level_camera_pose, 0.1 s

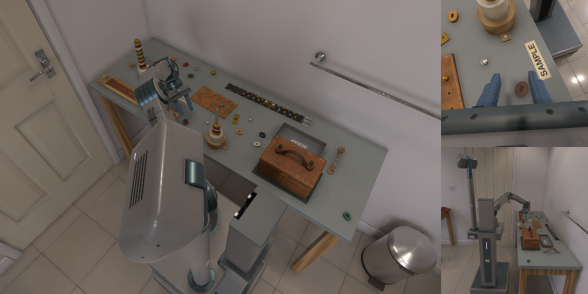R -128 1032 916, 41 78 -48, -78 2 -63, 43. Base. Camera 1118, 3 82 57, 100 -3 0
R468758479541578452422502437043 B500500500

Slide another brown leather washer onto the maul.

R462764484535578449416502445043
